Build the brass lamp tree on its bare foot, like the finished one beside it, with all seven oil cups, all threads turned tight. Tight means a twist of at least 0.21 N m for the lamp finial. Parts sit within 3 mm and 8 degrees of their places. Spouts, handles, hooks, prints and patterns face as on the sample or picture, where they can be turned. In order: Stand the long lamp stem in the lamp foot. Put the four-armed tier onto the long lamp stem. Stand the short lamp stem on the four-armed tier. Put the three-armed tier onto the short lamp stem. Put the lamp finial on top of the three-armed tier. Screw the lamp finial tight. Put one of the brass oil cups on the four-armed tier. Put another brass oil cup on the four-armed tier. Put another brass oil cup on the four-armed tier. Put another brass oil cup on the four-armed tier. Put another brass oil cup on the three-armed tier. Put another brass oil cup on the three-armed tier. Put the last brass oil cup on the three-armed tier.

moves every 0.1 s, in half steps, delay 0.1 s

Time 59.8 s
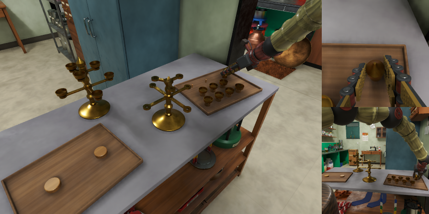C539 R586625478461572558583500556031e599514353

hold
R499478496
R499458496
R497432493
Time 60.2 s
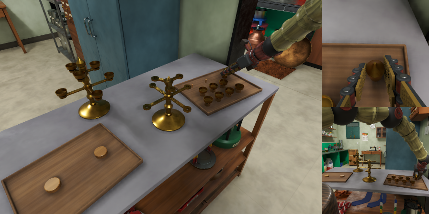C539 R586623478462572558583500556030e599511352

R491422484500498500500
R467426466500496500500
R442442445500492500500
R428454433500490500500
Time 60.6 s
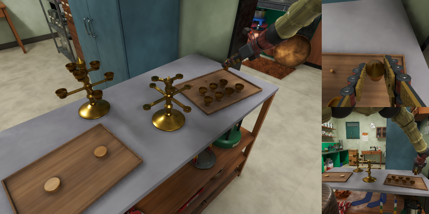C539 R583610475461572557582500557030e597500349

R427456429500488500500
R427456429498488502500
R429456429498488502500
R427458431498488502500
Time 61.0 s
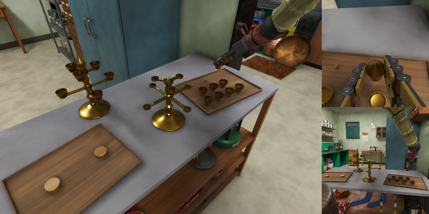C539 R566600459457572554578500563030e589481339

R427458431500490500500
R427456429500488500500
R427456429500488500500
R427456431498488502500
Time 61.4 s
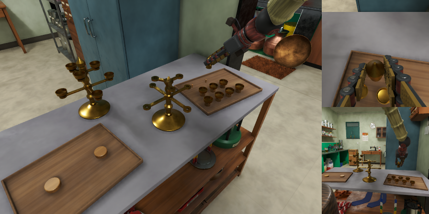C539 R551592445453572551573499569030e582469330

R427458431498490502500
R429456431500490502500
R427458429500488500500
R427456429500488500500
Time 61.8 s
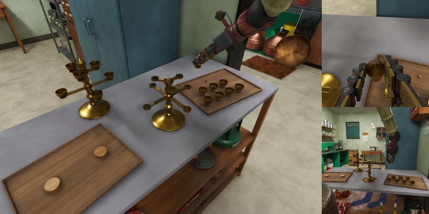C539 R535583430449572547568500574030e575460320

R427456431498488500500
R427456431498488502500
R429458431500488502500
R430464433500490502500
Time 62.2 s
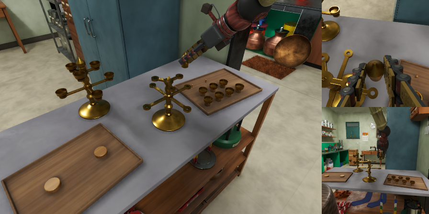C539 R520575416445572543561500579030e570451309

R436474436500490500500
R450492449500492500500
R467504466
R485506483500496502500
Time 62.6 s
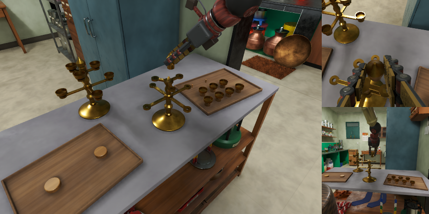C539 R507571404443572540557499582030e566449303

hold
hold
R502496498
R501496496
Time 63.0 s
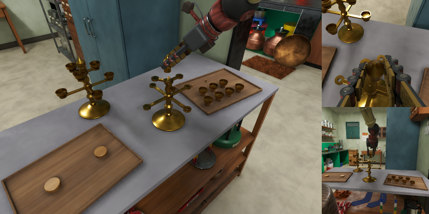C539 R506572403442572539556500583030e566449303

R503500484
R505504472500500498500
R505508472
R501508480
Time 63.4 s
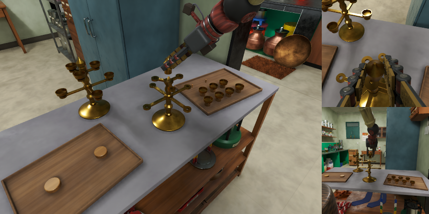C539 R507573400443572539556499583030e566448301

R500512490
R501510496
R500506498
hold
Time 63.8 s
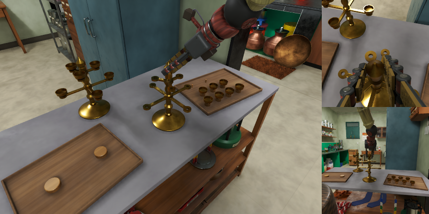C539 R507576398443572539556500583030e566450302

hold
hold
hold
R501502496
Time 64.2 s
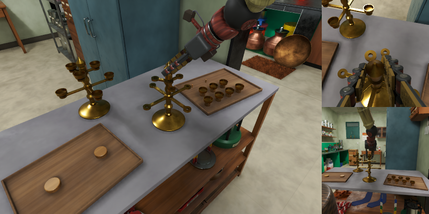C539 R507576398443572539556500583030e566450302

R501508496
R500506498
hold
hold
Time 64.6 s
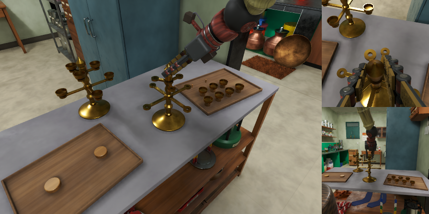C539 R507578398443572539556499583030e566450303

R501500496500500500513
hold
hold
hold
hold
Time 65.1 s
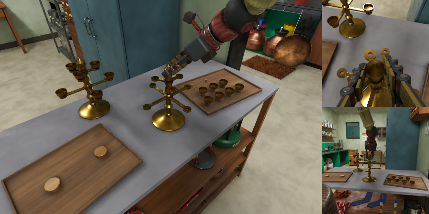C539 R507578398443572539556500583032e566450303

hold
hold
hold
R498496498498500498500
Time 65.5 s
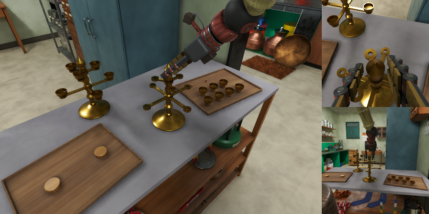C539 R507578398443572539556500583044e566450303

R498496498495500493500
R498496498490500486500
R498498498486500477500
R496496499482498475500
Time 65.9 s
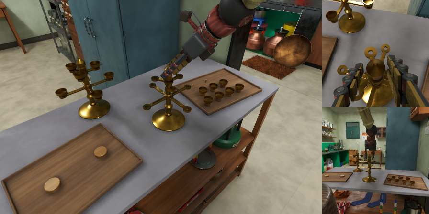C539 R507578398450580533555500583044e563448304

R496496499482498473500
R496496497482500473500
R498494498481500470500
R500494498479500468500
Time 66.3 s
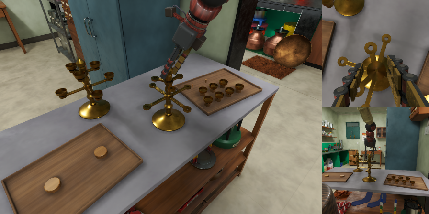C539 R506578398468592521555500584044e558447307

R500494500479500468500
R500496500481500470500
R500496498481500470500
R501496496482500473500
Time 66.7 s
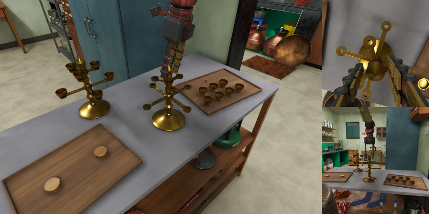C539 R506577399487599508555500584044e553451311

R498494498487500480500
R498494498492500488500
hold
hold
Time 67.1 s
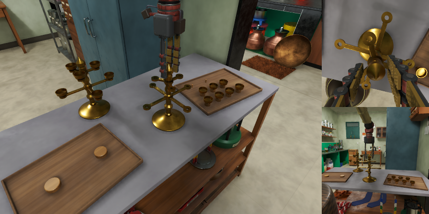C539 R506577399500600500555500584044e547456316

hold
hold
R500498498500456500497
R500498498500412500500
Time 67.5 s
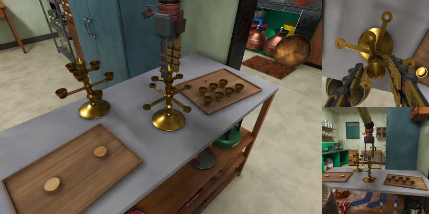C539 R506577399500600500544500590044e547456316

R501496496500396500500
R503496496500394500500
R503496496502394500500
R500496498502394500500
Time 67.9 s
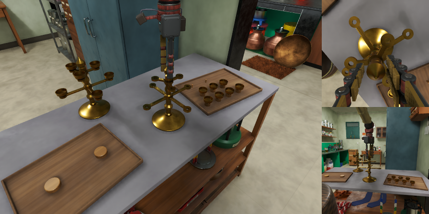C539 R506577399500600500468500595041e547456316

R500496498500394498500
R500496498500394498500
R500496498500394500500
R502496498500394500500
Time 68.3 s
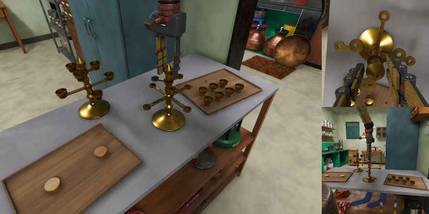C539 R506577399500600500415500552041e547456316

R503496496500394500500
R501498496500394500500
R500498498500394500500
R500496498500394500500
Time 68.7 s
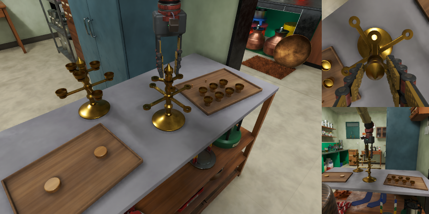C539 R506577399500600500406500467041e547456316

R502496498500394500500
R502496498500394498500
R503496496502394498500
R501496496502394500500
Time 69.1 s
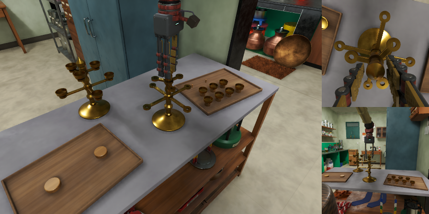C539 R506577399500600500449500414041e547457316

R501496496500394500500
R500496498500396500500
R500496498500394500500
R500496498500394500500
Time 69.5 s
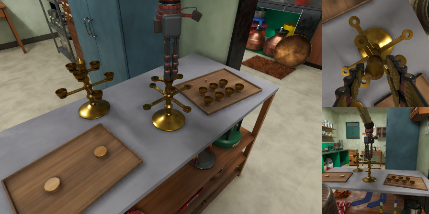C539 R506577399500600500534500406041e547457315

R500496498500394500500
R500496498500394500500
R502496498502394500500
R503496496502402500500
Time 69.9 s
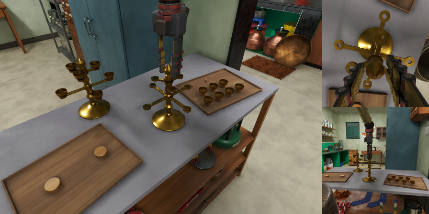C539 R506577399500600500591500458041e547457316

R501496496500438500500
hold
R500498498
R500498498500500500460
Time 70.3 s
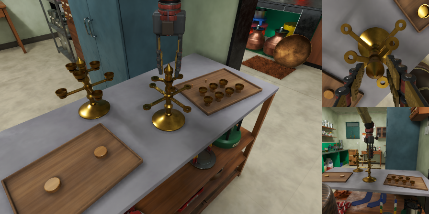C539 R506577399500600500599500485041e547457316

hold
hold
hold
hold
hold
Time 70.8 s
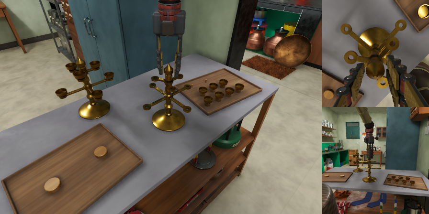C539 R506577399500600499599500485033e547457316

hold
R503496496
R503496496500508500500
R503496496500544500500
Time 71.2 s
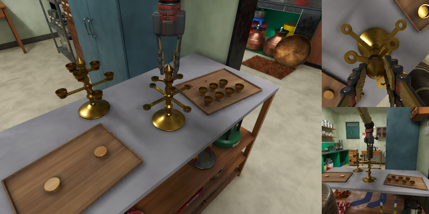C539 R506577399500600499598500483030e547457316

R503496496500582500500
R503496496500602500500
R503496496500606500500
R503496496500608500500
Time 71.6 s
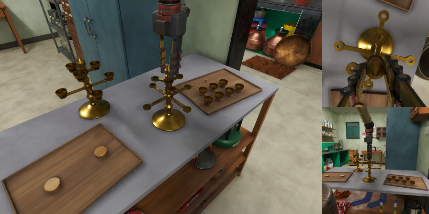C539 R506577399500600500565500424030e547457315

R503496496500608500500
R503496496500606500500
R503496496500606500500
R503496496500608500500
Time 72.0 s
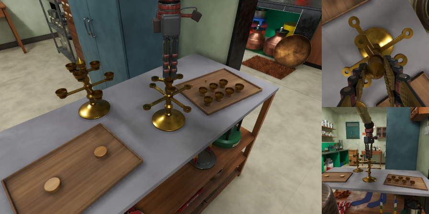C539 R506577399500600500492500400030e547457315

R503496496500608500500
R503496494500606500500
R503496494500606500500
R503496494500608500500
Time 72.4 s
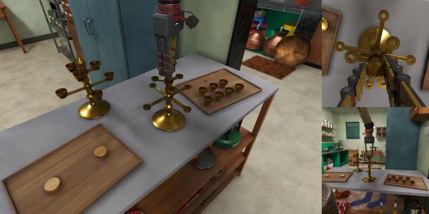C539 R506577399500600500424500435030e547457315

R503496494500608500500
R503496494500606500500
R501496494500606502500
R501496494500608502500
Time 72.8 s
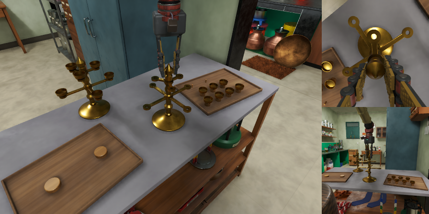C539 R506577399500600500400500499030e547457315

R501496494500608502500
R501496494500606502500
R501496496500606502500
R501496496500608502500
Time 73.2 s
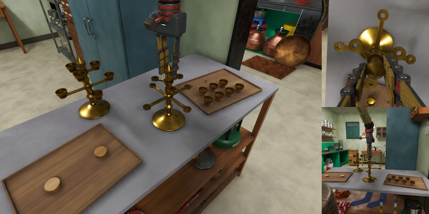C539 R506577399500600500436500577030e547457315

R501496496500608500500
R501496496500606500500
R501496496500606500500
R501496496500606500500
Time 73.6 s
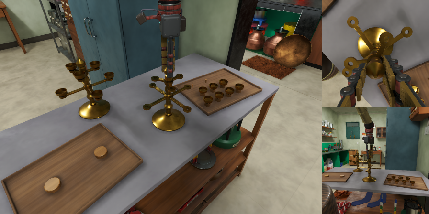C539 R506577399500600500511500599030e547457315

R501496496500600500500
R501496496500562500500
R501496496502522500500
Re491498515
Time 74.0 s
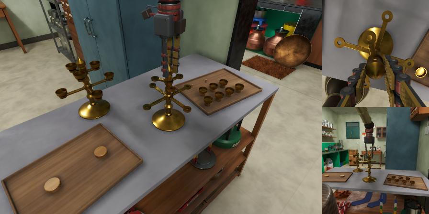C539 R506577399500600500555500584030e547457315

R501496496500500500500
hold
hold
R501496496500500500511
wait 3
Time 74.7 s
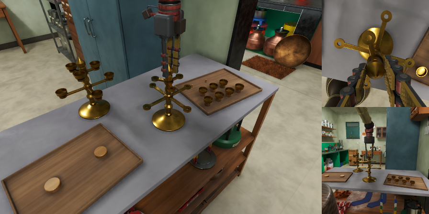C539 R506577399500600500556500583032e547457315

hold
R500498500
R500498500500492500500
R500496498500456500500
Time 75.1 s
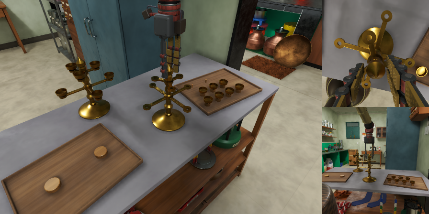C539 R506577399500600500555500584041e547458315

R501496496500416500500
R501496496500398500500
R500496498500394500500
R500496498502394500500
